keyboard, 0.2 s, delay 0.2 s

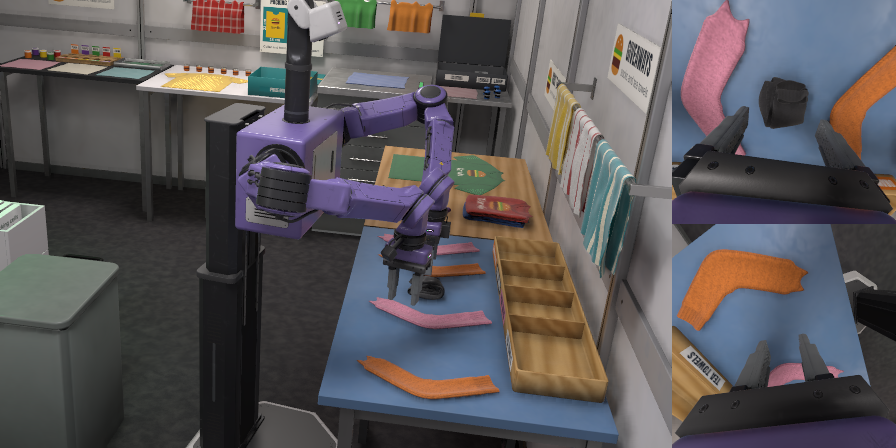R 198 766 1511, 0 100 -1, -92 0 40, 42. L 294 818 1814, 2 100 -1, 23 0 97, 94. Base. Camera 1709, 2 37 93, 100 -6 0

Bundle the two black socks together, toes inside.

L> f15 k1 l3
